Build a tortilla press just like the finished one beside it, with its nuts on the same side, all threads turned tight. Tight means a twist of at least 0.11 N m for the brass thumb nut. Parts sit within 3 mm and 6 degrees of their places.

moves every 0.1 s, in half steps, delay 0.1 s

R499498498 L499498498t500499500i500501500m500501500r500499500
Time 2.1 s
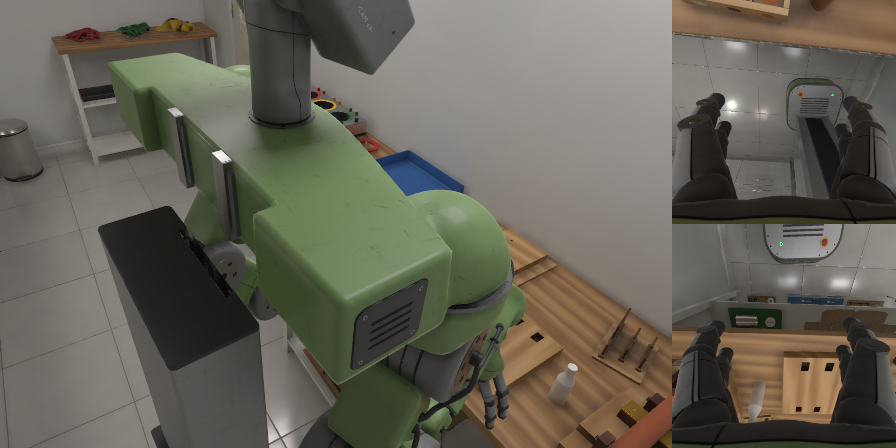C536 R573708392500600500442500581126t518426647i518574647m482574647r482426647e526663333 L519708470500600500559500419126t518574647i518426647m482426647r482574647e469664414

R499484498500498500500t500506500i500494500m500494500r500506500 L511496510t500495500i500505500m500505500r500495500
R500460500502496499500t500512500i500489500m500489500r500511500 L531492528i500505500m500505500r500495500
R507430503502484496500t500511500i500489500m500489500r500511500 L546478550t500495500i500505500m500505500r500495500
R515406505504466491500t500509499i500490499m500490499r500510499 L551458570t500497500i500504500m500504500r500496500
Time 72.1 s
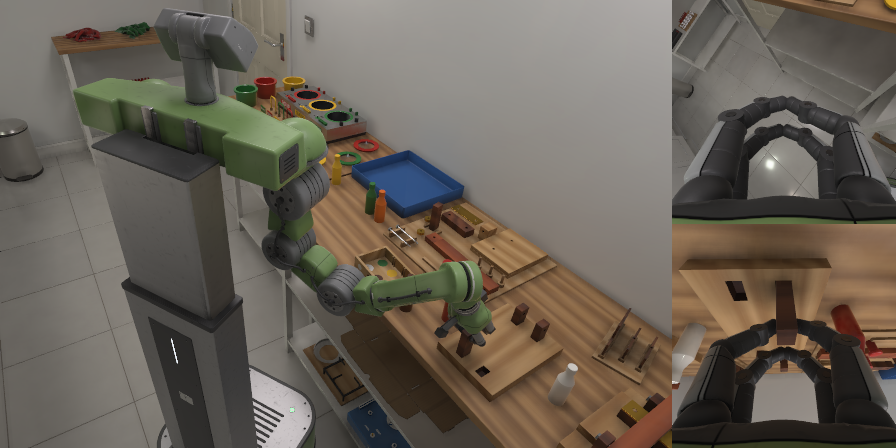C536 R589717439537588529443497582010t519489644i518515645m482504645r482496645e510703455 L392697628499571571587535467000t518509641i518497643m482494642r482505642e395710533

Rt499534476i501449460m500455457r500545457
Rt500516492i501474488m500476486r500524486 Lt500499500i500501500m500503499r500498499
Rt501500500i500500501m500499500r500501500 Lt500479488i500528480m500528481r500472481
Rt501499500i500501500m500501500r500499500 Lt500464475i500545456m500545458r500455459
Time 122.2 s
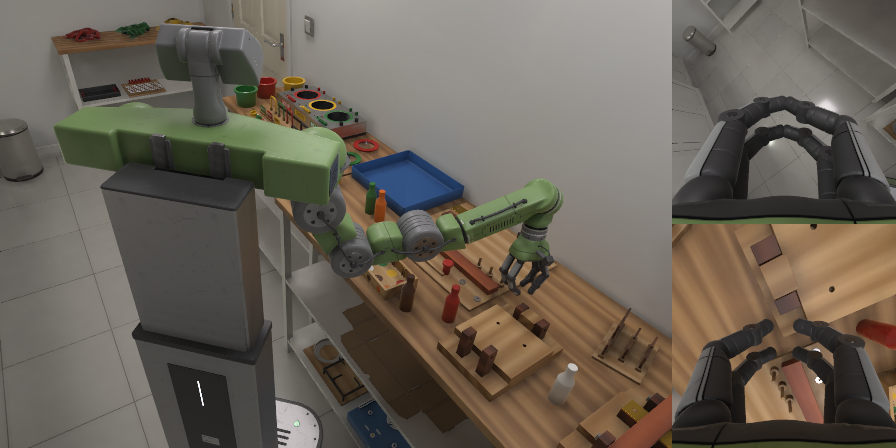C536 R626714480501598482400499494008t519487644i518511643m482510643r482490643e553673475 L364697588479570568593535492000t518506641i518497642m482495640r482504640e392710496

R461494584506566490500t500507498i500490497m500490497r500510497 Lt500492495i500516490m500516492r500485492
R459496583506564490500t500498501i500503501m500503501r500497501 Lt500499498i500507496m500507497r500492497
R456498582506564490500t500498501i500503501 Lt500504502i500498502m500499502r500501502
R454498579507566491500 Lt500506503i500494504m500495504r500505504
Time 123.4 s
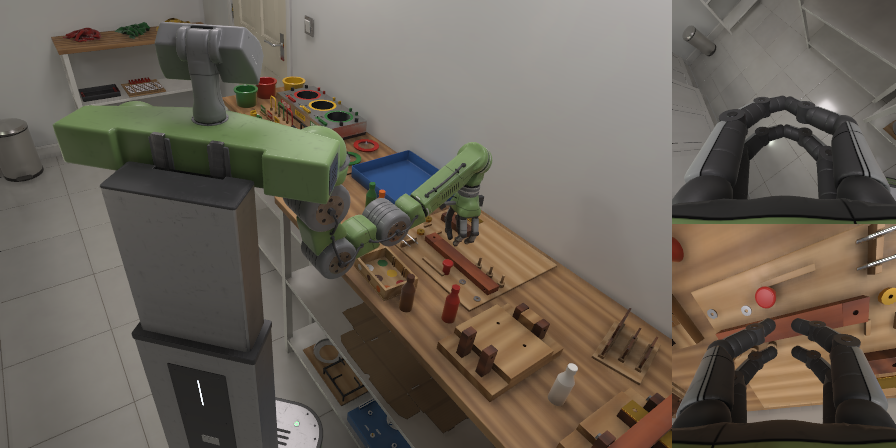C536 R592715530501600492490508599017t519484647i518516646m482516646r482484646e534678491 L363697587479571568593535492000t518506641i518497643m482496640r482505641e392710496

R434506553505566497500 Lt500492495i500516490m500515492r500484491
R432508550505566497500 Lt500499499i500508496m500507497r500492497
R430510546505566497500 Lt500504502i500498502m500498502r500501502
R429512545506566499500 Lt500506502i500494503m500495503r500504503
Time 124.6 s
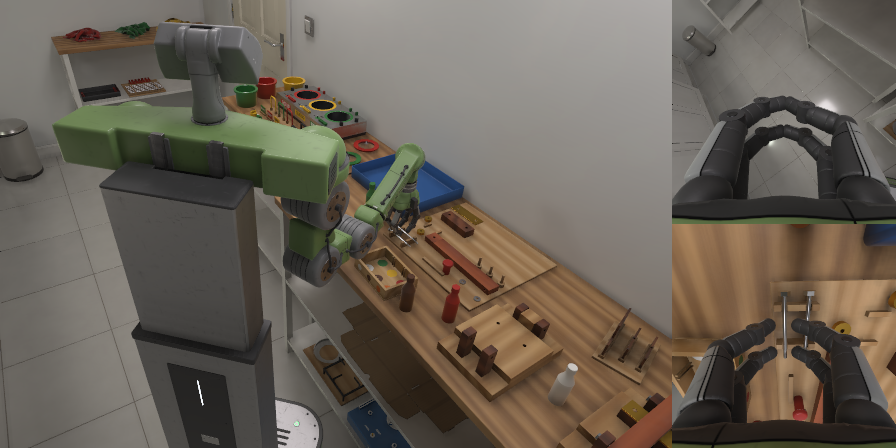C536 R558728551500600500585500553017t519484647i518516646m482516646r482484646e516693493 L363697588479571568593535492000t518506641i518497642m482496640r482505641e392710496

Lt500492495i500516490m500515492r500484491
Lt500498499i500507496m500507498r500492497
R499498498 Lt500504502i500498502m500499503r500501502
Lt500506502i500494503m500495503r500505503
Lt500505502i500495503r500504502
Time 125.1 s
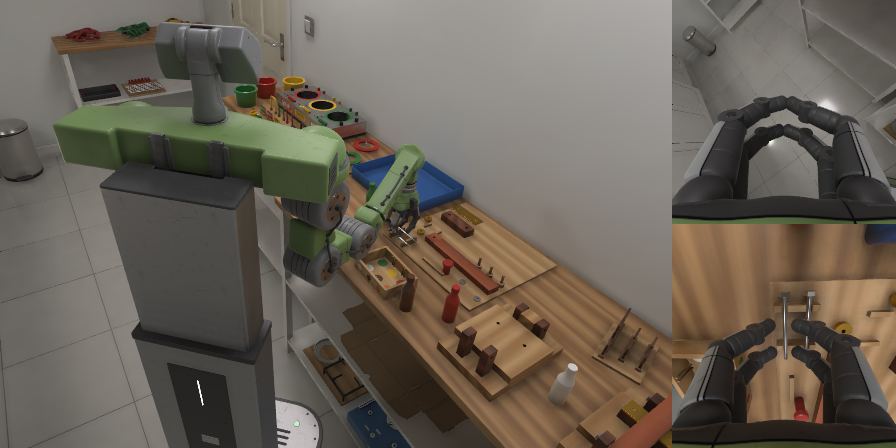C536 R558728551500600500585500553017t519484647i518516646m482516646r482484646e516693493 L363697588479571568593535492000t518511643i518495644m482493643r482507643e392710496

Lt500491496i500513493m500513493r500487493
Lt500472484i500537471m500536472r500464472
Lt500461470i500548448m500546450r500454450
R501500497 Lt500468475i500542457m500541458r500458458
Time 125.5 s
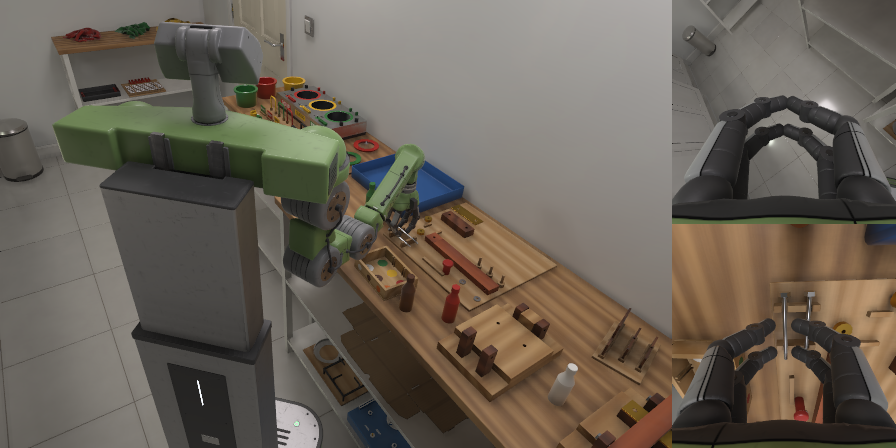C536 R558728551500600500585500553017t519484647i518516646m482516646r482484646e516693493 L363697588479571568593535492000t518507641i518498642m482495641r482505641e392710496

Lt500474481i500537466m500535469r500464469
R502500499 Lt500480486i500531475m500529478r500471478
Lt500486491i500524483m500523485r500477485
Lt500492495i500516490m500515492r500484492
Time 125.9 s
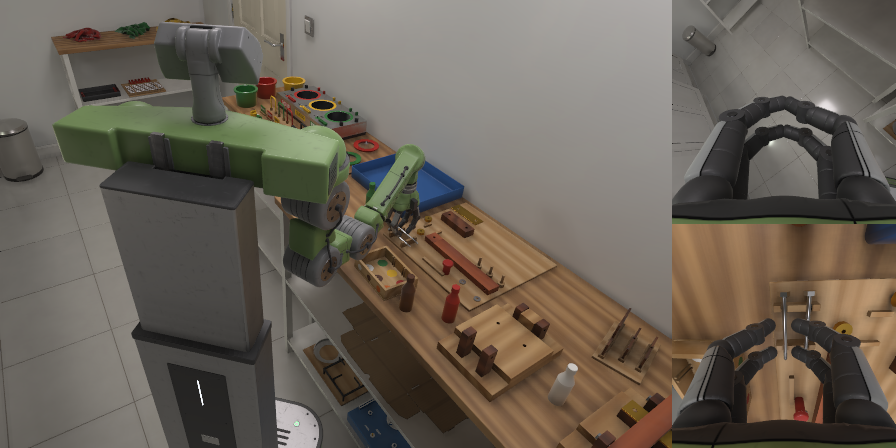C536 R558728551500600500585500553017t519484647i518516646m482516646r482484646e516693493 L363697588479571568593535492000t518506641i518497643m482495640r482505641e392710496

Lt500499498i500508496m500507497r500492497
Lt500504502i500498502m500499502r500501502
Lt500506502i500494503m500495503r500505503
Lt500504502
Lt500489495i500516491m500515491r500485491
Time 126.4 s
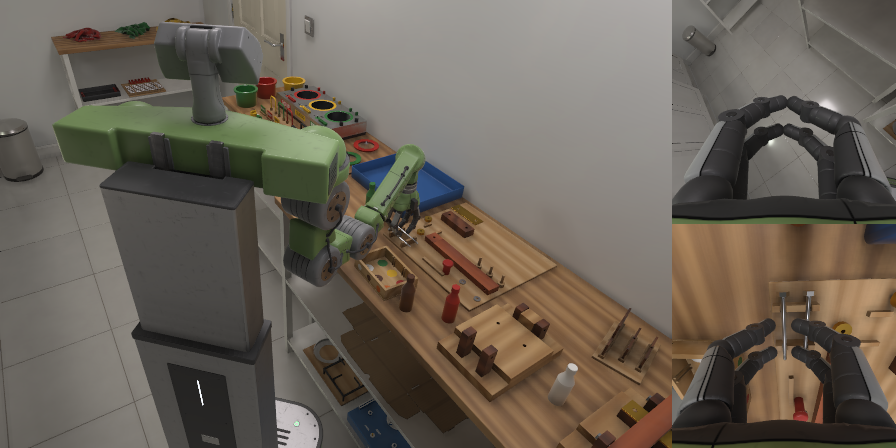C536 R558728551500600500585500553017t519484647i518516646m482516646r482484646e516693493 L363697588479571568593535492002t518512643i518494645m482492643r482508644e392710496

Lt500471482i500538468m500538470r500462469
Lt500462470i500547448m500546450r500454450
Lt500467473i500543454m500542456r500458456
Lt500473480i500538464m500537467r500463466
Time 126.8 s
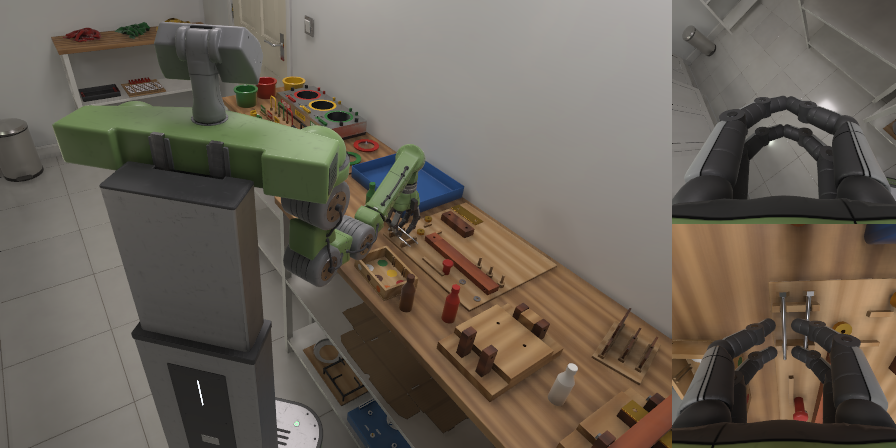C536 R558728552500600500585500553017t519484647i518516646m482516646r482484646e516693493 L363697588479571568593535492000t518506640i518498642m482496640r482505640e392710496

R499510498 Lt500479485i500533473m500530476r500469475
R499522498e499512498 Lt500485490i500526481m500524484r500475483
R498522497e498508497 Lt500491494i500518488m500517490r500482489
R500514496501500502500e499504498 Lt500496498i500510495m500510496r500490496
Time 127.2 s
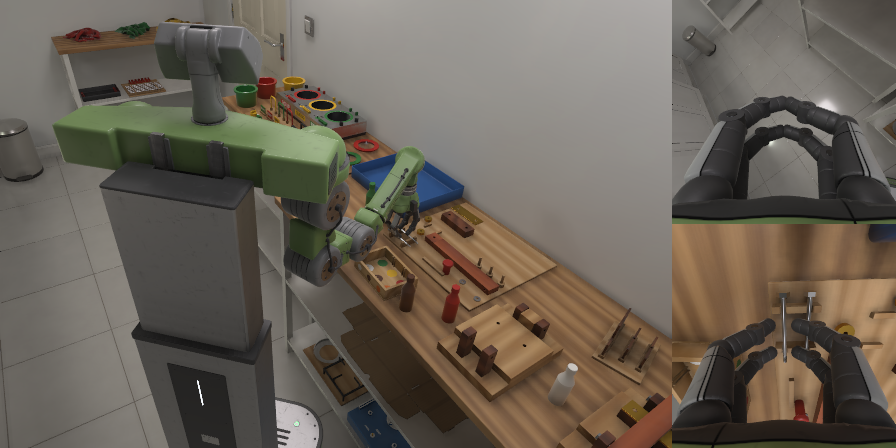C536 R558731552500600500585500553017t519484647i518516646m482516646r482484646e516695493 L363697588479571568593535492000t518507640i518497642m482495640r482505640e392710496

R499510498e500502500 Lt500502501i500500501m500501501r500498501
R498508501e501500502 Lt500506503i500494504m500495504r500505504
R497506499e498500501 Lr500504503
R500506496e499500498 Lt500498499i500504498m500505498r500495498
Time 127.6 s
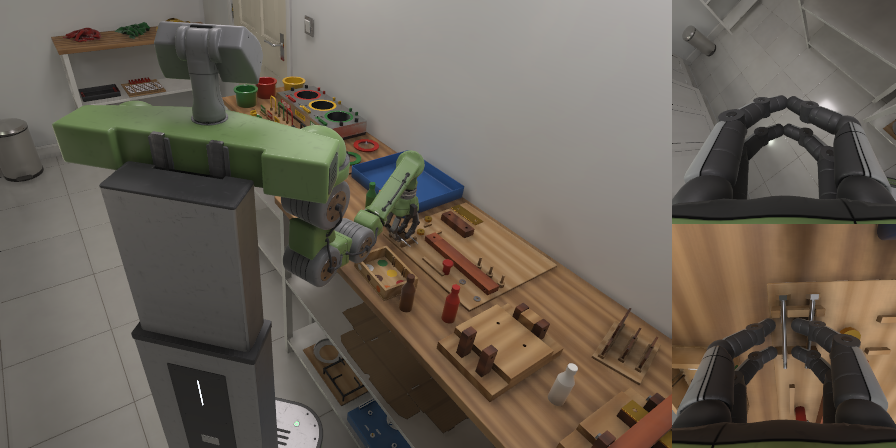C536 R558733552499600500585501553017t519484647i518516646m482516646r482484646e516695492 L363697588479571568593535492003t518513643i518493645m482491644r482509644e392710496

R501506497e498496497 Lt500477487i500530477m500531478r500469478e500502500
R499506498e500498500 Lt500464473i500546453m500546455r500454455
R499504498e499502503 Lt500466474i500542454m500544455r500456454
Rm500500501 Lt500473480i500537465m500538466r500461465
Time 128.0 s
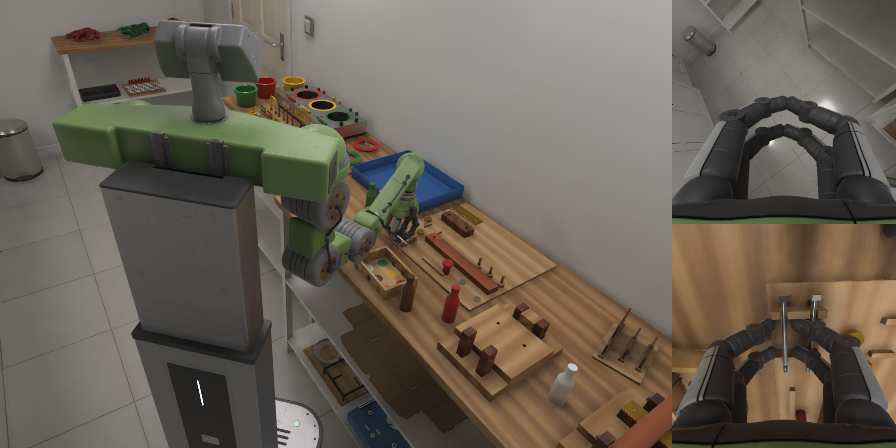C536 R558735551499600500585501553017t519484647i518516646m482516646r482484646e515695492 L363697587479571568593535492000t518507640i518498642m482496641r482505641e392710496

Lt500479486i500532474m500532475r500467474
Lt500485490i500525481m500525482r500474481
Lt500491494i500517488m500517489r500481488
Rt500503500i500499501m500497500r500501501 Lt500497498i500510495m500510495r500489495
Rt500506500i500496501m500494500r500504501 Lt500502502i500501501m500501501r500498500
Lt500506503i500494504m500495503r500505503
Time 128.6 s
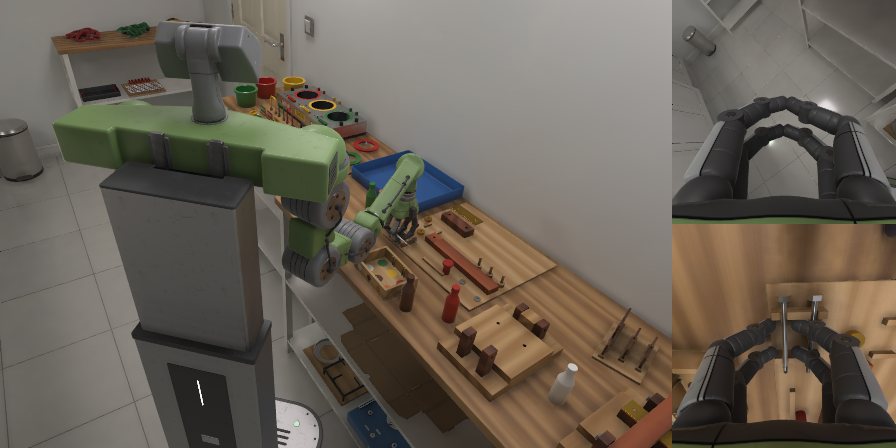C536 R558735551499600500585500553014t519486647i518515647m482515647r482484647e515695492 L363697588479571568593535492000t518509641i518497643m482494642r482506642e392710496

Rt500506500i500494500m500493500r500506500 Lt500505503m500496503
Rt500506499i500493499m500493499r500507499 Lt500498499i500504498m500505498r500495498
Rt500506499i500493499m500493499r500507499 Lt500478488i500530478m500531479r500469479
Rt500501500i500498500m500498499r500506500 Lt500464473i500546454m500546456r500454456
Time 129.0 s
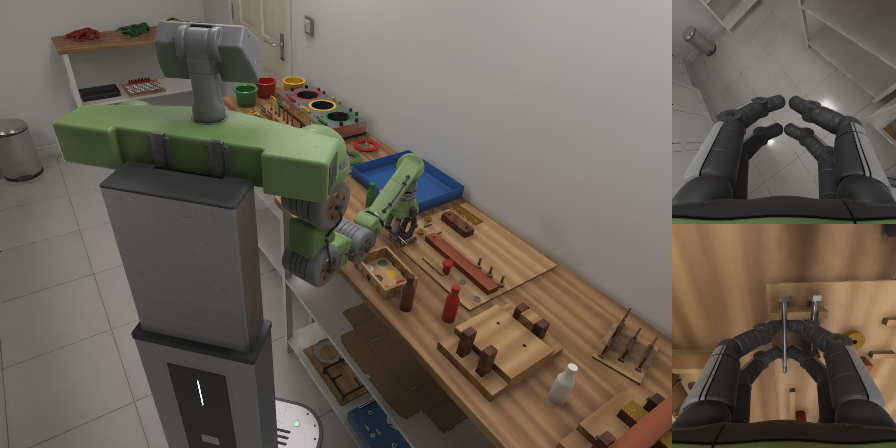C536 R558735551499600500585500553003t519491647i518510647m482510648r482490647e515695492 L363697588479571568593535492000t518509641i518498642m482495642r482505642e392710496

Rt500503499i500495498m500494498r500504499 Lt500466473i500542454m500544454r500456454
Rt500507496i500489495m500488494r500510495 Lt500473480i500537465m500538465r500461465
Rt500512494i500483491m500482491r500515491 Lt500479486i500532474m500532474r500467474
Rt500512494i500482491m500481490r500516491 Lt500485490i500525481m500525481r500474481
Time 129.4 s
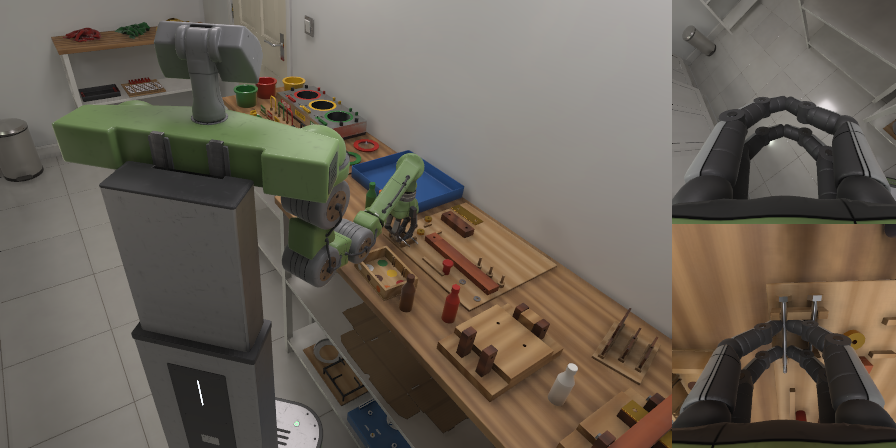C536 R558735551499600500585500553001t519492646i518509647m482509647r482492647e515695492 L363697588479571568593535492000t518506640i518498642m482496641r482505641e392710496

Lt500491495i500517489m500518489r500482489
Rm500482491 Lt500496498i500509495m500510495r500490495
Rm500482492 Lt500502501i500500501m500502500r500498500
R499498498 Lt500506503i500494504m500495503r500505503
hold
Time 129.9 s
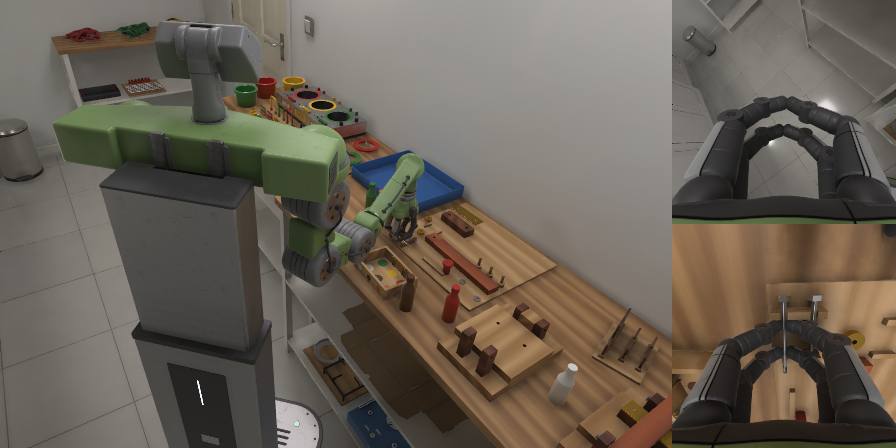C536 R558735551499600500585500553000t519492646i518509646m482508647r482492646e515695492 L363697588479571568593535492000t518509642i518496643m482494642r482506642e392710496

Lt500496498i500506496m500507496r500493496
Lt500476486i500532476m500532477r500467477
Lt500463472i500546452m500546454r500454454
Lt500467474i500542456m500544456
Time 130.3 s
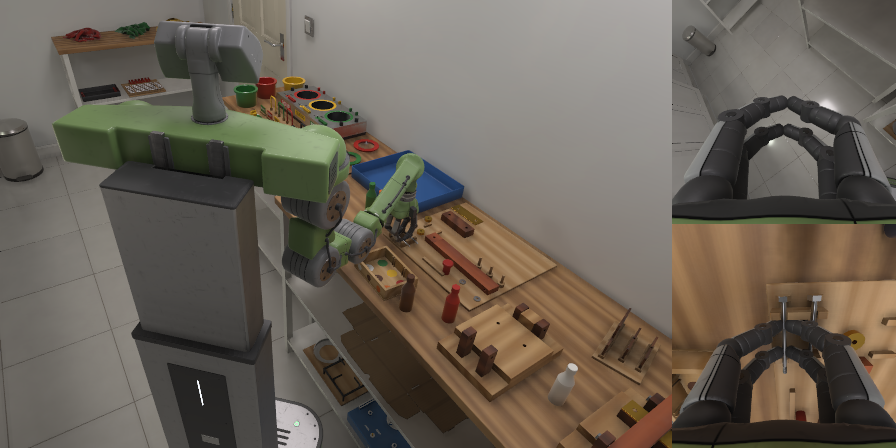C536 R558735551499600500585500553000t519492646i518509646m482508647r482492646e515695492 L363697588479571568593535492000t518507641i518498642m482495641r482505642e392710496

Lt500474481i500537466m500538467r500462466
Lt500480486i500531475m500531476r500468475
Lt500486490i500524482m500524483r500475482
Lt500492495i500517490m500517490r500482489
Lt500497499i500509496m500509496r500490495
Lt500503502i500499502m500500501r500499501
Lt500506503i500494504m500495503r500505503
hold
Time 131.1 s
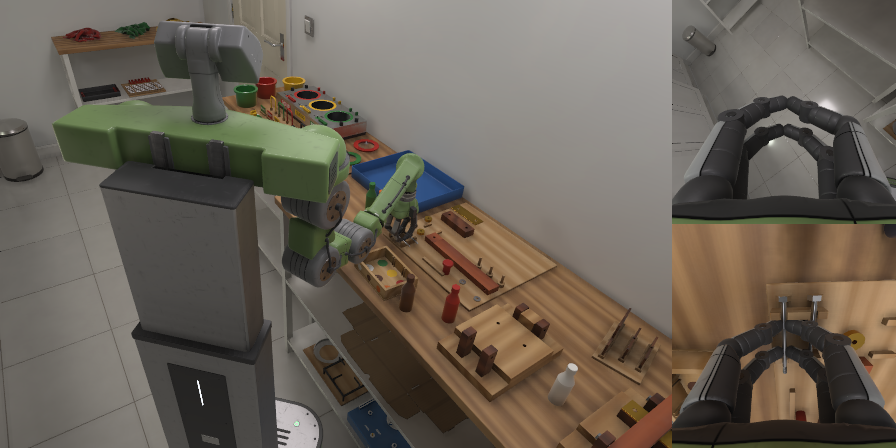C536 R558735551499600500585500553000t519492646i518509646m482508647r482492646e515695492 L363697588479571568593535492000t518511642i518495644m482493643r482507643e392710496

R499490498 Lt500498500i500503499m500503499r500497499
R499470498 Lt500477489i500530480m500529482r500471481
R508450493 Lt500463475i500546456m500545459r500454458
R533438481501500502500 Lt500465472i500544452m500545454r500455453
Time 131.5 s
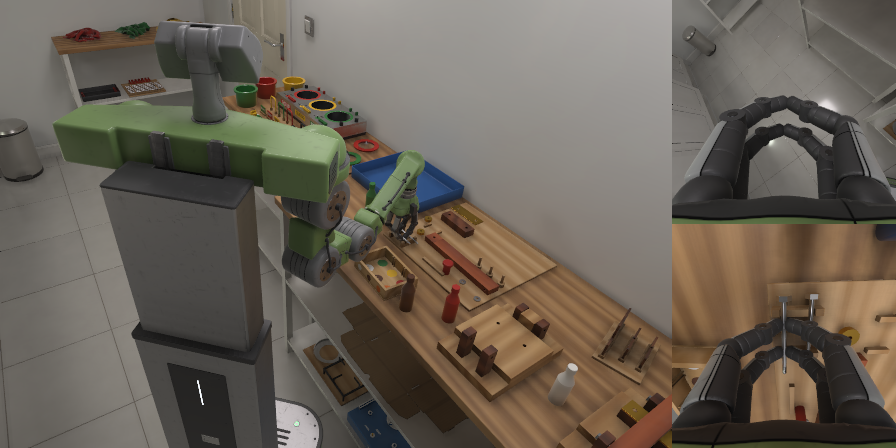C536 R559729551499600500585500553000t519492646i518509646m482508647r482492646e516691492 L363697588479571568593535492000t518507642i518498643m482496641r482505642e392710496

R560440464504500502500 Lt500471478i500539462m500539464r500460463
R586450444507500503500 Lt500478484i500534471m500533473r500466472
R600466429508500505500 Lt500484489i500527479m500526481r500473480
R604476417508498505500 Lt500490493i500520487m500518488r500481487
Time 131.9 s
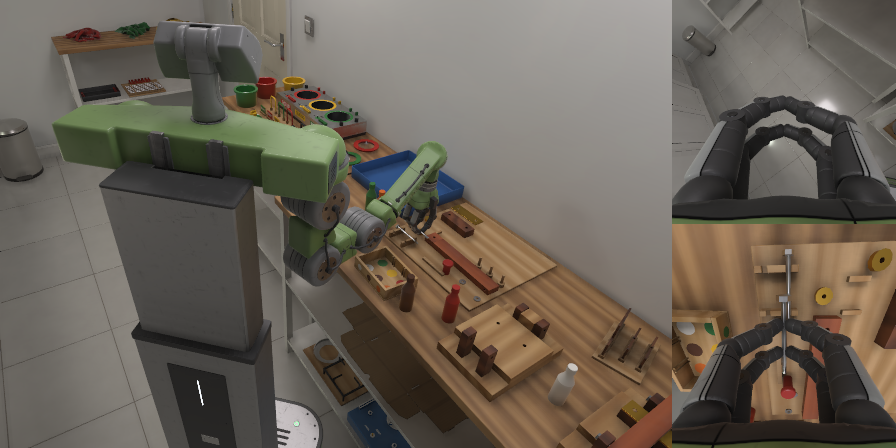C536 R578718539496600505585501553000t519492646i518509646m482508647r482492646e524683489 L363697588479571568593535492000t518507641i518497643m482496641r482505642e392710496

R597484409508498505500 Lt500496497i500511494m500511494r500488494
R590488402507500503500 Lt500502500i500502499m500502499r500497499
R583492397507500503500 Lt500506503i500494504m500495504r500504503
R577496391507498503500 Li500494503m500496503
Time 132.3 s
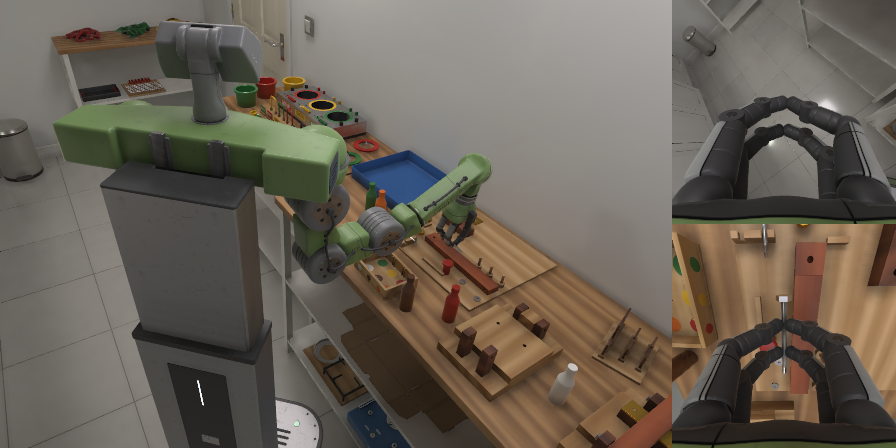C536 R596717521492599510584501554000t519492646i518509646m482508647r482492646e535679482 L363697587479571568593535492000t518511642i518496643m482493642r482507643e392710496

R571500388507498503500 Lt500499500i500501500m500502499r500498499
R564504385507500503500 Lt500479488i500528479m500529480r500472480
R555508386507500503500 Lt500464474i500545456m500545458r500455458
R544512397505500501500 Lt500466472i500543453m500545454r500455453
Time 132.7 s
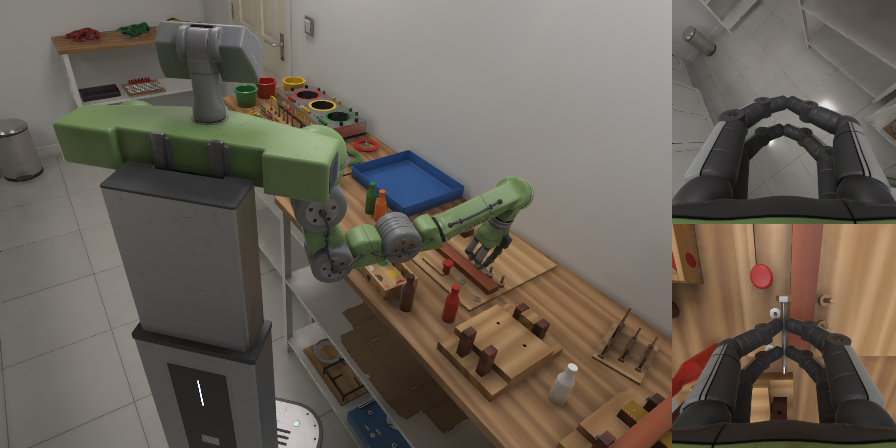C536 R610718497489598516584501555000t519492646i518509646m482508647r482492646e544677472 L364697587479571568593535492000t518507641i518498642m482496641r482505641e392710496

R531512416503500501500 Lt500472479i500537464m500539465r500461464
R521514441 Lt500478485i500532473m500532474r500467473
R513510467500500500500 Lt500484490i500526481m500526481r500473481
R503504486 Lt500490494i500518488m500518488r500481488
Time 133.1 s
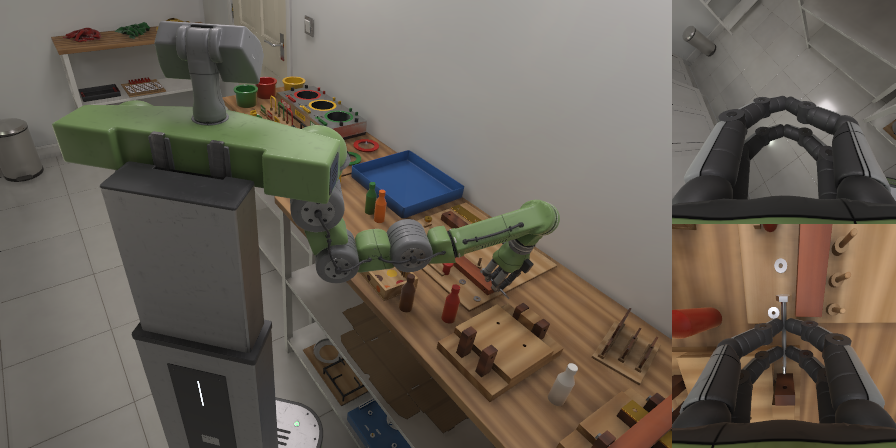C536 R616721483488598518584501555000t519492646i518509646m482508647r482492646e548677466 L364697587479570568593535492000t518506640i518497642m482496641r482505641e392710497

Lt500496497i500510494m500511494r500489494
Lt500502501i500502500m500502500r500497500
Lt500506503i500494504m500495503r500505503
Lt500505503r500504503
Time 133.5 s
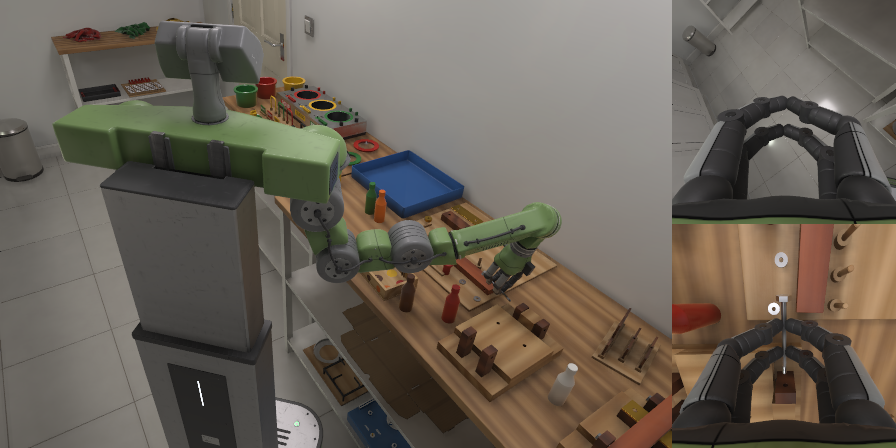C536 R616721483488598517584501555000t519492646i518509646m482508647r482492646e548677466 L364697588479571568593535492000t518510642i518496643m482493643r482507643e392710497

R499498498 Lt500499500i500501500m500502499r500498499
Lt500479489i500528480m500528481r500471481
Lt500464475i500545456m500545459r500455458
Lt500466473i500543453m500545454r500455453
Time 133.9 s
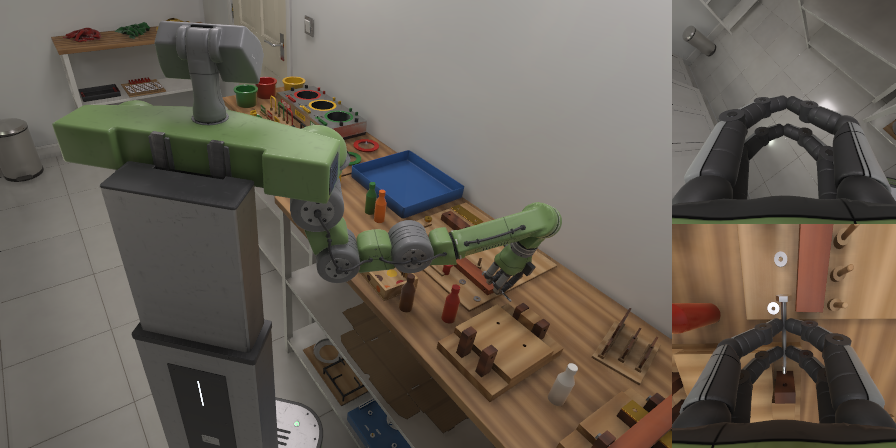C536 R616721483488598517584501555000t519492646i518509646m482508647r482492646e548677466 L364697587479571568593535492000t518507641i518498642m482496641r482505642e392710497

Lt500472479i500538463m500539465r500461463
R495496499 Lt500479484i500533472m500532474r500466472
Ri500484493e487466498 Lt500485489i500526480m500525481r500473480
Lt500491494i500519488m500518489r500480488
Lt500496498i500510495m500510495r500488494
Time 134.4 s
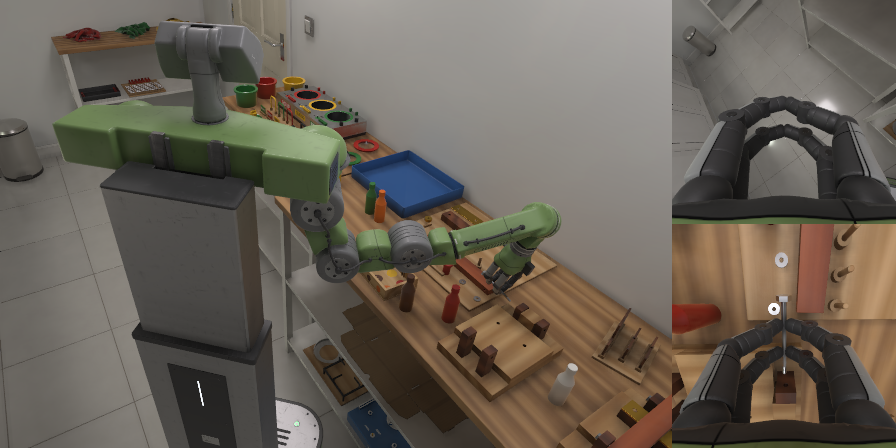C536 R615721483488598517584501555000t519492646i518509647m482508647r482492646e548677466 L364697587479571568593535492000t518508641i518497642m482495641r482505642e392710497

Lt500501501i500501500m500502500r500497499
Lt500506503i500494504m500495503r500505503
Re490468499 Lm500496503
Lt500498500i500504499m500505499r500495498
Lt500478487i500530477m500530479r500469478
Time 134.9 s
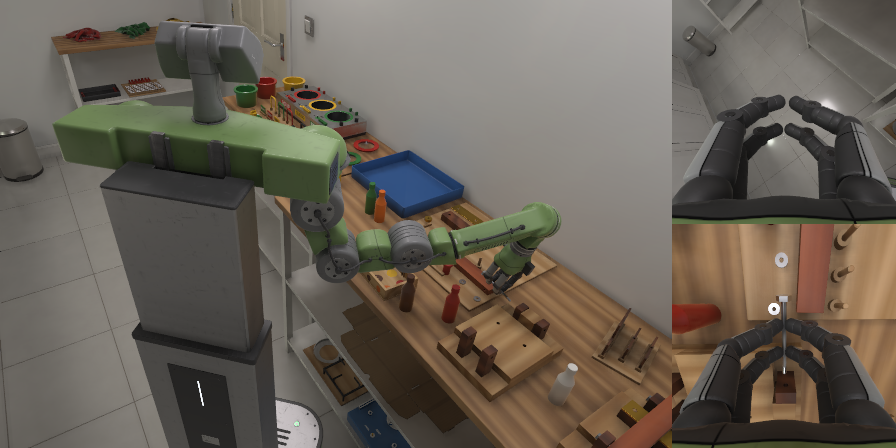C536 R615721483488598517584501555000t519492646i518509647m482508647r482492646e548677466 L364697587479571568593535492003t518512643i518494645m482492644r482508644e392710497

Lt500464474i500545454m500546456r500454456
Lt500465471i500543451m500545451r500455451
Lt500471477i500538461m500540461r500460461
Lt500477483i500533470m500534471r500465470
Lt500483489i500527479m500528479r500472479
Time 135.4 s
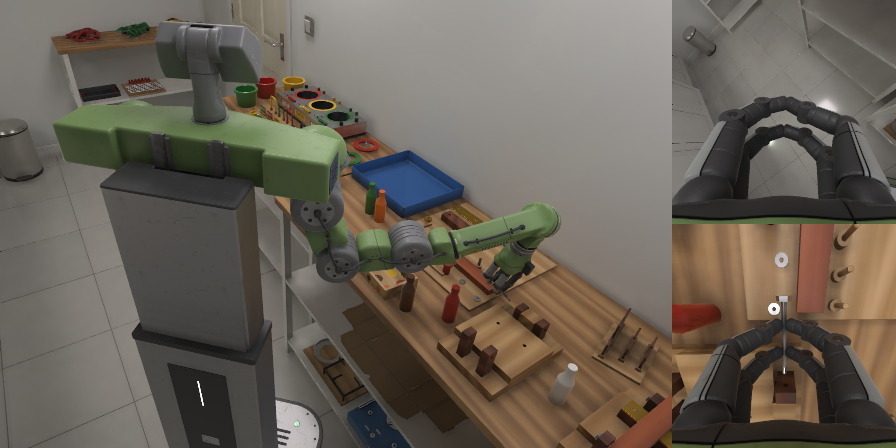C536 R616721483488598517584501555000t519492646i518509647m482508647r482492646e548677466 L364697587479571568593535492000t518506640i518497642m482496641r482505641e392710497

R500500493 Lt500489493i500520486m500521486r500479486
R504504488 Lt500494497i500513493m500513493r500486493
R508504486e506496494 Lt500500501i500504499m500505498r500494498
R506504487e506492494 Lt500506504i500495504m500496503r500504503
R503500489e502494496 Li500494504m500495503r500504503
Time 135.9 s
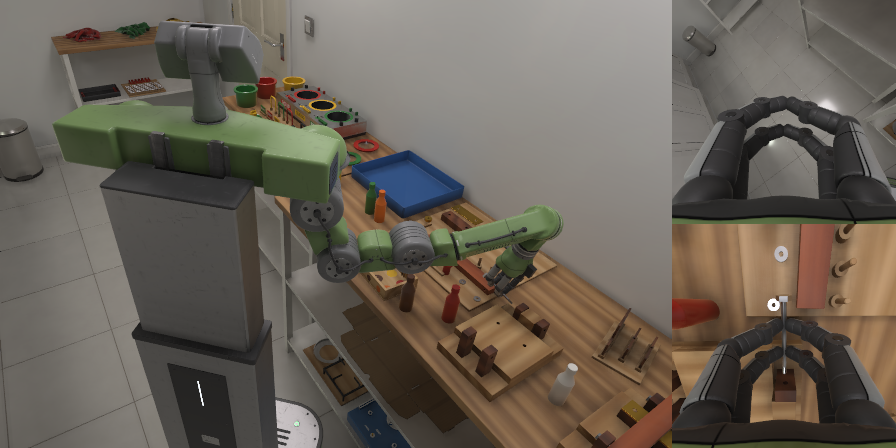C536 R617722481488598517584501555000t519492646i518509647m482508647r482492646e549676465 L364697588479571568593535492000t518509641i518497643m482494642r482506642e392710496

Re501500497
R497498499 Lt500486493i500519488m500520489r500480489
Lt500469480i500541465m500541467r500459467
Lt500463469i500546448m500547449r500454449
